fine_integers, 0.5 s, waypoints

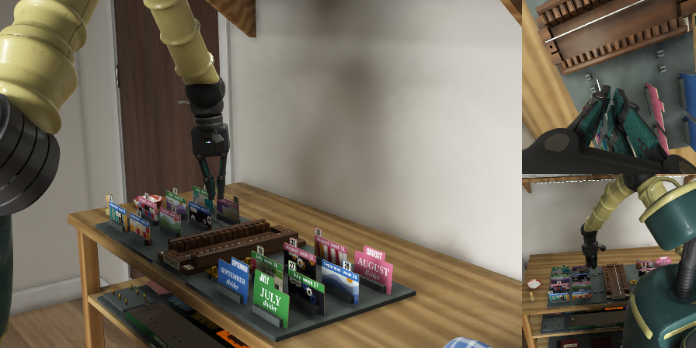R 769 -24 116, 6 -4 -100, -56 83 -7, 8. Camera -486 -1029 541, 80 56 -24, 57 -82 -2
76901,-2351,11616,-9099,29618,-903,801

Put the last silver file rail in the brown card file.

83867,6784,10312,-16112,26189,-1282,900
